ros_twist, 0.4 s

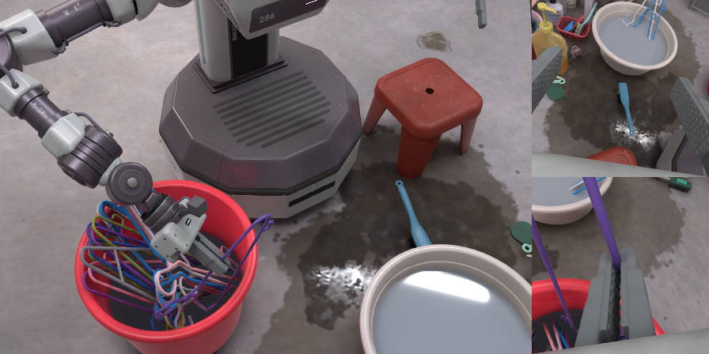R 504 -345 415, 71 42 -57, 68 -62 40, 5. L 331 423 539, 77 -43 -46, -48 -88 2, 104. Camera 928 -510 1298, -52 29 -80, 49 87 0

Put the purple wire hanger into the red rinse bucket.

right_twist: {linear: {x: -0.024, y: -0.014, z: -0.133}, angular: {x: -0.01, y: -0.02, z: 0.01}}
right_gripper: {position: 0.000}
left_twist: {linear: {x: 0.000, y: 0.000, z: 0.000}, angular: {x: 0.00, y: 0.00, z: 0.00}}
left_gripper: {position: 0.104}
